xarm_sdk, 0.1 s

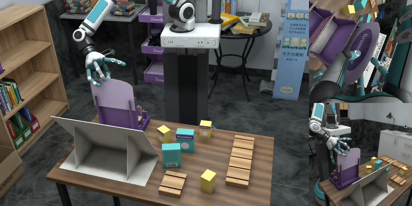R 609 -284 309, 52 58 -63, 86 -38 35, 43, tips 0 -13 148, 110 -36 130, 22 31 147, -22 31 147, -112 -36 129. Base. Camera 1863 260 1035, -81 -21 -54, -21 98 -6
arm.set_servo_cartesian([608.7, -284.4, 308.7, 151.0, -43.7, 86.9])
arm.set_gripper_position(232)
arm.move_thumb(0.0, -12.7, 147.7)
arm.move_index(110.4, -36.1, 130.0)
arm.move_middle(21.9, 31.2, 147.4)
arm.move_ring(-22.2, 30.8, 147.2)
arm.move_little(-111.7, -36.2, 129.2)
base.move(0.0, 0.0, 0.0)

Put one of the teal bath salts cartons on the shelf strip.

arm.set_servo_cartesian([608.7, -284.4, 308.7, 151.0, -43.6, 86.8])
arm.set_gripper_position(229)
arm.move_thumb(0.0, -10.3, 147.3)
arm.move_index(111.4, -36.5, 129.0)
arm.move_middle(22.6, 31.0, 146.9)
arm.move_ring(-22.7, 31.7, 147.4)
arm.move_little(-111.2, -36.5, 129.2)
